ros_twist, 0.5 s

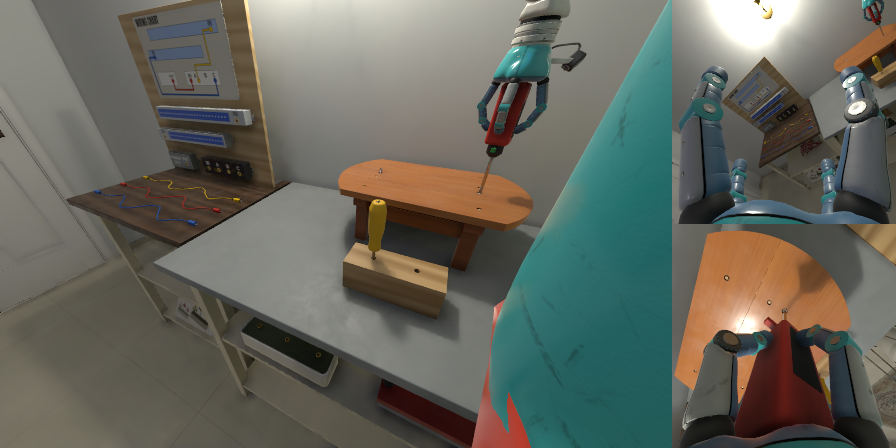R 204 -652 299, -1 0 -100, 4 100 0, 35, tips 0 -24 123, 24 0 122, 0 25 122, -25 0 122. L 449 348 578, 34 -94 -7, -94 -34 5, 126, tips 0 73 123, 73 0 123, 0 -73 123, -73 0 123. Base. Head -49 31. Camera 135 -67 366, 56 -64 -52, -75 -66 0

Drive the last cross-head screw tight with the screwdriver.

right_twist: {linear: {x: 0.055, y: 0.006, z: 0.080}, angular: {x: 0.00, y: 0.00, z: 0.06}}
right_gripper: {position: 0.020}
right_thumb: {thumb_x: 0.000, thumb_y: 0.000, thumb_z: 0.000}
right_index: {index_x: 0.000, index_y: 0.000, index_z: 0.000}
right_middle: {middle_x: 0.000, middle_y: 0.000, middle_z: 0.000}
right_ring: {ring_x: 0.000, ring_y: 0.000, ring_z: 0.000}
left_twist: {linear: {x: -0.001, y: 0.000, z: 0.000}, angular: {x: 0.00, y: 0.00, z: 0.00}}
left_gripper: {position: 0.126}
left_thumb: {thumb_x: 0.000, thumb_y: 0.000, thumb_z: 0.000}
left_index: {index_x: 0.000, index_y: 0.000, index_z: 0.000}
left_middle: {middle_x: 0.000, middle_y: 0.000, middle_z: 0.000}
left_ring: {ring_x: 0.000, ring_y: 0.000, ring_z: 0.000}
cmd_vel: {linear: {x: 0.000, y: 0.000}, angular: {z: 0.000}}
head: {pan: 0.00, tilt: 0.00}
